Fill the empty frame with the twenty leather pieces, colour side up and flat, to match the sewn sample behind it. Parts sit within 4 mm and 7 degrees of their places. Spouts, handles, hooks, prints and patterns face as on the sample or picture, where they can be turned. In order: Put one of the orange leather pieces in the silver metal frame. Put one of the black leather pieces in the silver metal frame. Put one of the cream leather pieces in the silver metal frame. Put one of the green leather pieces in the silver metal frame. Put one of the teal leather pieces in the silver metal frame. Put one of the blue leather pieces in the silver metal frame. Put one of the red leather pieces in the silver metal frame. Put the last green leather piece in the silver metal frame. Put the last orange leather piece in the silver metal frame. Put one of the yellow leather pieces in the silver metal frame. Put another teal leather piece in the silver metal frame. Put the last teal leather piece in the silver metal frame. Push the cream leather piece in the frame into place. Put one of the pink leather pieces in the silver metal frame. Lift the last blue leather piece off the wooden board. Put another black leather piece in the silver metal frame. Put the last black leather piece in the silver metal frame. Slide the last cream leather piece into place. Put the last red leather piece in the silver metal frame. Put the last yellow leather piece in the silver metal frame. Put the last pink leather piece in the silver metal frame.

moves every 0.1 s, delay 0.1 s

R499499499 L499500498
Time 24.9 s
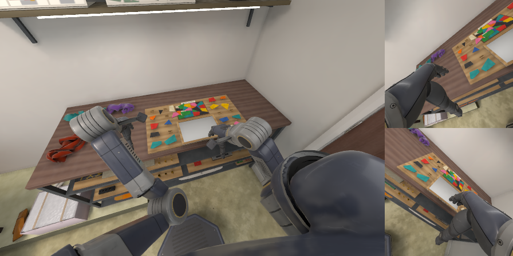C549 R526615328500600500466500594096t515488623i521606624m504606625r487607622l472604602e584619278 L436606330500600500534500406096t515512623i521394624m504394625r487393622l472396602e483607267

R499501498 L499502498
R500507498e500507500 L499507499e500507500
R500514499e501515501 L500513499e500514501
R500520499e500520500 L500519499e500520500
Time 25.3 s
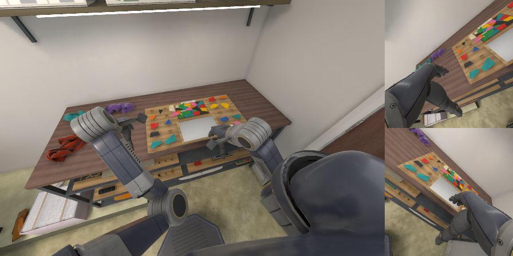C549 R526616328500600500466500594096t515488623i521606624m504606625r487607622l472604602e584619278 L436607330500600500534500406096t515512623i521394624m504394625r487393622l472396602e483608267

R499524499e498524494 L499524499e499523497
R499524499e497523493 L499525498e499523497
R499521498e499521497 L499521498e500521499
R500519498e500520501 L499519498e500520501
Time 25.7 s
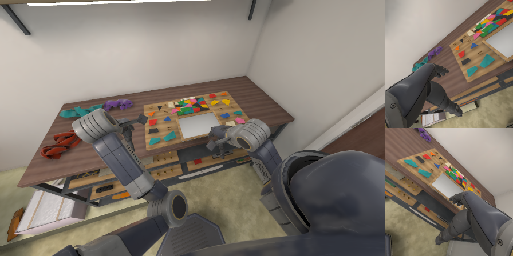C549 R526617328500600500466500594096t515488623i521606624m504606625r487607622l472604602e583620275 L436608330500600500534500406096t515512623i521394624m504394625r487393622l472396602e483609266

R500519498e501520503 L500518499e500520501
R499520499e501520502 L500520499e500520501
R499520499e500521500 L499521499e500520500
R499520499e500520500 L499520499e500520500
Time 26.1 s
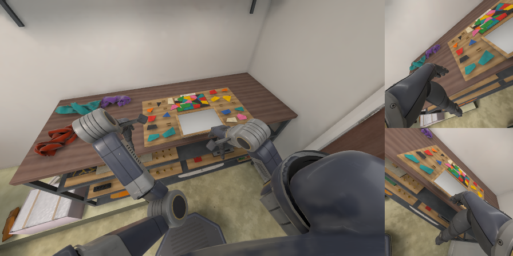C549 R526617328500600500466500594096t515488623i521606624m504606625r487607622l472604602e583620276 L436608330500600500534500406096t515512623i521394624m504394625r487393622l472396602e483608266

R500519498e500520501 L499519498e500520501
R500518498e501520503 L499518498e500520502
R499515499e502517508 L500515499e500517504
R499509499e503512510 L500509499e501512505
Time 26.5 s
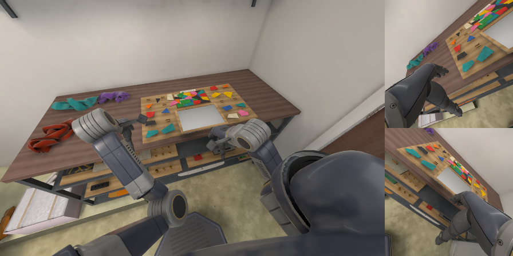C549 R526617328500600500466500594096t515488623i521606624m504606625r487607622l472604602e584619276 L436607330500600500534500406096t515512623i521394624m504394625r487393622l472396602e483607266

R500503499
hold
hold
hold
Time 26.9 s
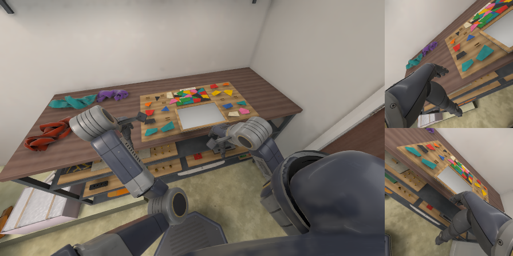C549 R526615328500600500466500594096t515488623i521606624m504606625r487607622l472604602e584619279 L436606330500600500534500406096t515512623i521394624m504394625r487393622l472396602e483607268

hold
hold
Ri498500500m500487500r500495501
Ri496500500m500461491r500472499l501485506 L499500499
Ri495500500m501444468r501440477l505454502
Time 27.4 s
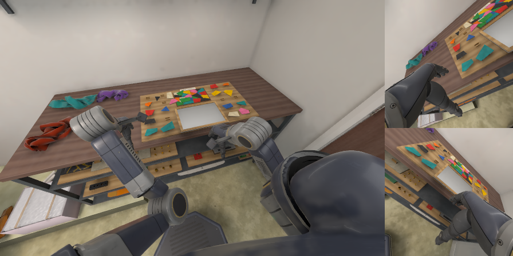C549 R526615328500600500466500594094t515488623i519605624m504588624r487596623l472600604e584619278 L436606330500600500534500406096t515512623i521394624m504394625r487393622l472396602e483607268

Rm502455454r502443452l507438477
Ri498500500m502479461r505469448l506455454
Rr502494470l504484459
Rr500500493l500499480
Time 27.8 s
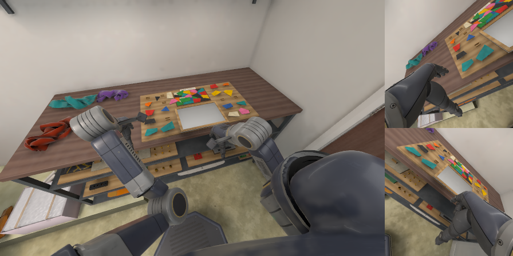C549 R526615328500600500466500594072t515488623i515605624m506544576r490540569l478538566e584619278 L436606330500600500534500406096t515512623i521394624m504394625r487393622l472396602e483607268

Rr500500498l501500497
Rr500500498l501500497
Rl501500498 Li499500500m500513500r500505501
Li497500500m500539491r500528499l501515506
Rl500501499 Li495500500m501556468r501560478l505546502
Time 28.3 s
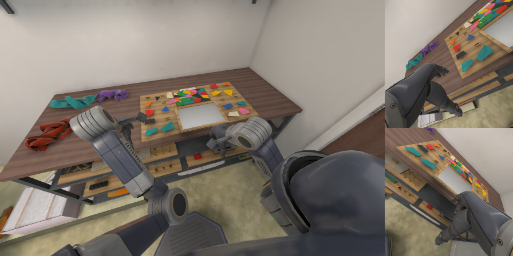C549 R526615328500600500466500594072t515488623i515606624m506543575r490540567l479538560e584619278 L436606330500600500534500406096t515512623i521394624m504397625r487394622l472396602e483607268

Li495500500m502545454r502557452l507562477
Lm502521461r505531448l506545453
Ll503516461
Ll500500480
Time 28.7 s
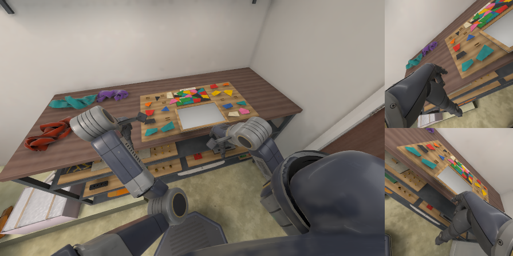C549 R526615328500600500466500594072t515488623i515606624m506543575r490540566l479539559e584619278 L436606330500600500534500406072t515512623i515395624m506456581r490460577l478461581e483607268

Ll501500496
Ll501500497
hold
hold
hold
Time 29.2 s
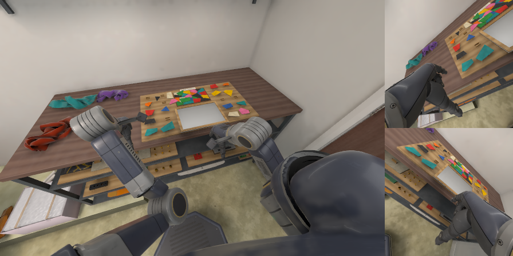C549 R526615328500600500466500594072t515488623i515606624m506543575r490540566l479539559e584619278 L436606330500600500534500406072t515512623i515395624m506457575r491460566l479461560e483607268

hold
L499498500501500500500
L499495503502501500500
L498491506504502500500e494500505
L498487509505503501500e490501507
L497484511506503501500e489500508
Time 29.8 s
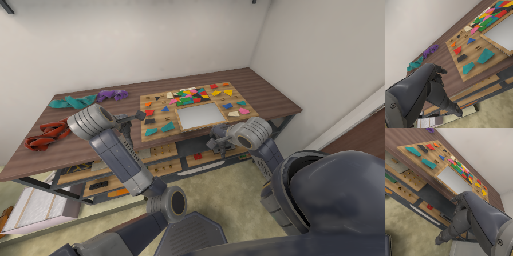C549 R526615328500600500466500594072t515488623i515606624m506543575r490540566l479539559e584619278 L435603333499600505532505405072t515512623i515395624m506457575r491460566l479461560e481607270

L497481513507504501500e488499510
L497478515508505502500e485499511
L496475516509506503500e482499512
L496472517510507503500e479498513
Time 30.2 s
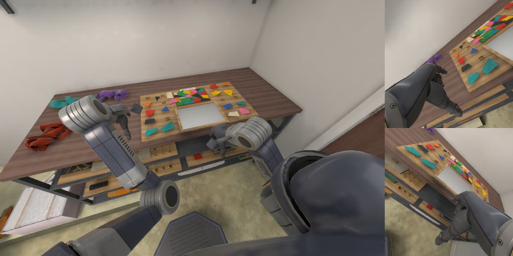C549 R526615328500600500466500594072t515488623i515606624m506543575r490540566l479539559e584619278 L434595340497599514526515404072t515512623i515395624m506457575r491460566l479461560e476607273

L496470517511507503500e476498513
L496469516511508504500e473498512
L496469514510509506500e470498512
L496470513509510507500e467498511
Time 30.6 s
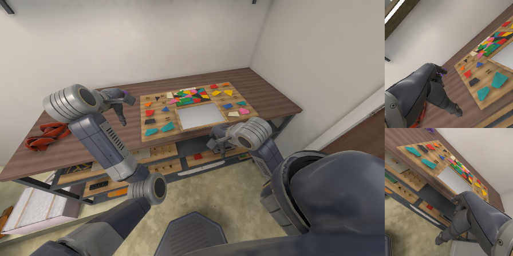C549 R526616328500600500466500594072t515488623i515606624m506543575r490540566l479539559e584619278 L432580349493595531511532406072t515512623i515395624m506457575r491460566l479461560e462605280

L497472512508510507500e464497510
L498475511507510508500e461497507
L498480509506511509500e458497504
L497485506504512509500e456496502
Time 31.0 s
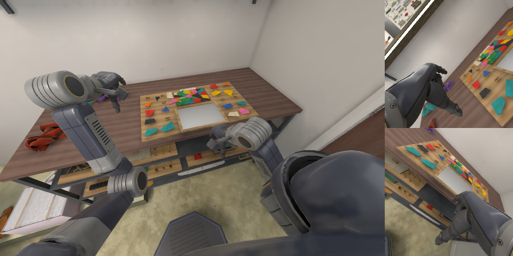C549 R526616328500600500466500594072t515488623i515606624m506543575r490540566l479539559e584619278 L431570354487590541494541409072t515512623i515395624m506457575r491460566l479461560e450604283

L496491504501511509500e454495499
L494496502499510508500e453494495
L491502500498510508500e452494490
L487506497497509507500e452493486
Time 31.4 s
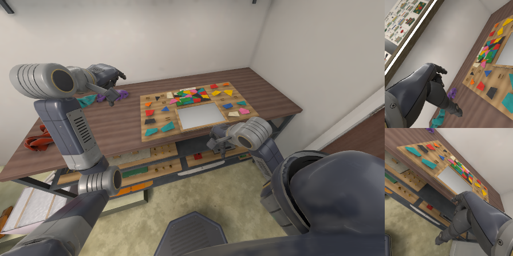C549 R526615328500600500466500594072t515488623i515606624m506543575r490540566l479539559e584619278 L428567356481588544471538412072t515512623i515395624m506457575r491460566l479461560e425601281

L484508494496506506500e452492482
L480506491497504505500e453489479
L476504488497502503500e453487475
L472500485498499501500e454483471
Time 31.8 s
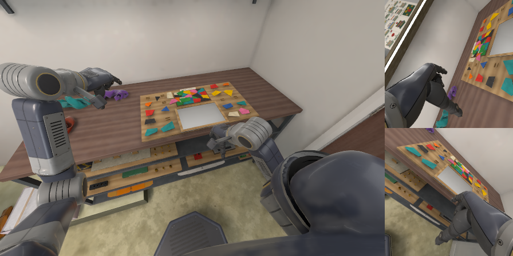C549 R527615328500600500466500594072t515488623i515606624m506543575r490540566l479539559e584619278 L421570354477588541463531412072t515512623i515395624m506457575r491460566l479461560e409598275

L470497483499496500500e456480468
L469494481500494499500e459477465
L469493479500492498500e461473461
L469494477499491497500e465471458
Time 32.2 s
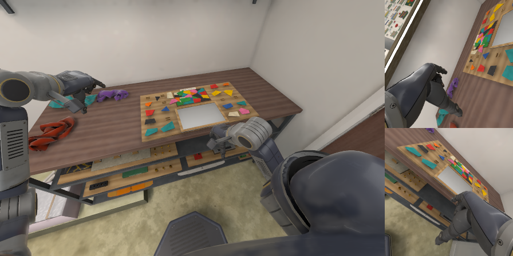C549 R527615328500600500466500594072t515488623i515606624m506543575r490540566l479539559e585619278 L408569346474589538469530410072t515512623i515395624m506457575r491460566l479461560e390589261

L469498475498490496500e470470455
L470501473497489496500e476469455
L471505471496488495500e481470453
L472509469496488494500e487471452
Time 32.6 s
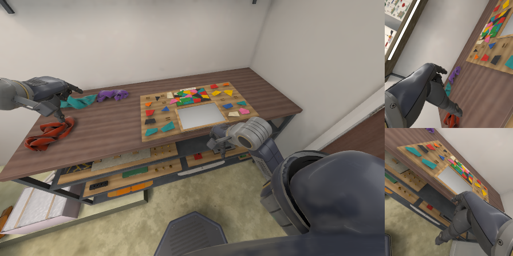C549 R527615328500600500466500594072t515488623i515606624m506543575r490540566l479539559e585619278 L394569335474592530486527405072t515512623i515395624m506457575r491460566l479461560e377576241

L473512468495487494500e492472454
L474514467494487493500e496473454
L476515466494487493500e500474456
L478515466495486493500e504475460
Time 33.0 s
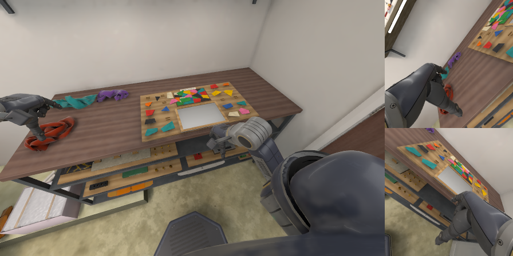C549 R527615328500600500466500594072t515488623i515606624m506543575r490540566l479539559e585619279 L381575319480596517510519402072t515512623i515395624m506457575r491460566l479461560e373561215

L480515467495486492500e506478462
L482515467495487492500e509477467
L484514469495487493500e509481471
L487513471496488493500e510484475
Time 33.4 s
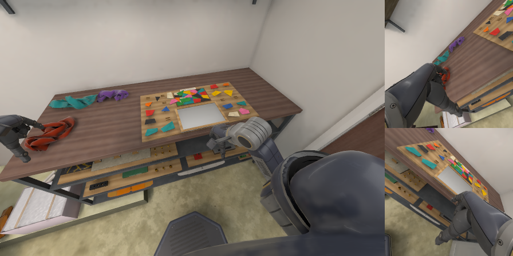C549 R527615328500600500466500594072t515488623i515606624m506543575r490540566l479539559e585619279 L374582306488599508530511405072t515512623i515395624m506457575r491460566l479461560e376553203

L489511474497489494500e510484478
L491510476497490495500e510485480
L493508479498491495500e509488485
L495506483498493496500e507492489
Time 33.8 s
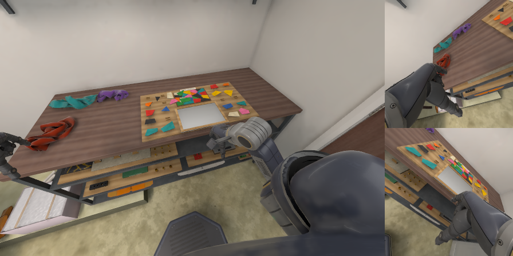C549 R527615328500600500466500594072t515488623i515606624m506543575r490540566l479539559e584619279 L370587295496600502546503411072t515512623i515395624m506457575r491460566l479461560e380546193

L497504487499495497500e506493492
L498503491499496499500e504494495
L499501495
hold
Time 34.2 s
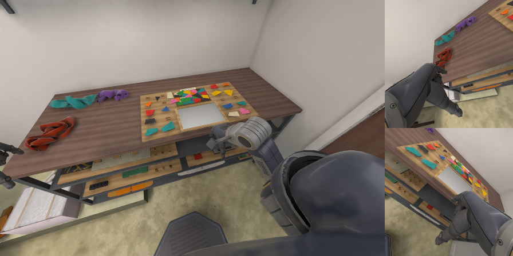C549 R527615328500600500466500594072t515488623i515606624m506543575r490540566l479539559e585619279 L368589290500600500553500415072t515512623i515395624m506457575r491460566l479461560e383543188

hold
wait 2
L502499499
hold
L502498499
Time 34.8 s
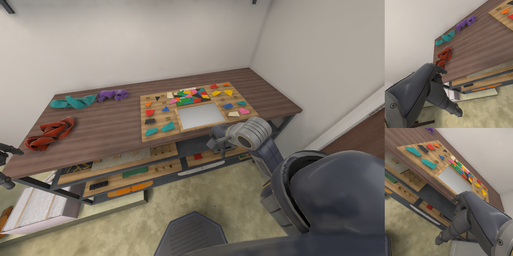C549 R527615328500600500466500594072t515488623i515606624m506543575r490540566l479539559e585619279 L368589290500600500552500415072t515512623i515395624m506457575r491460566l479461560e383543188

hold
hold
L501500499500500499500
hold
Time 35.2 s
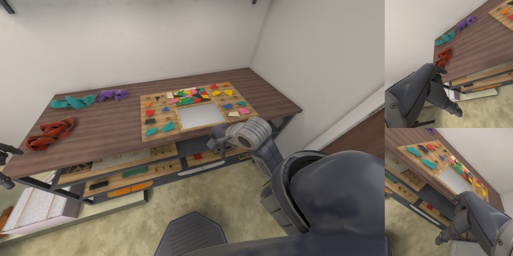C549 R527615328500600500466500594072t515488623i515606624m506543575r490540566l479539559e584619279 L368589289500600500552500415072t515512623i515395624m506457575r491460566l479461560e383543188

hold
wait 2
B501499501
B504494505
L501499500 B509485512
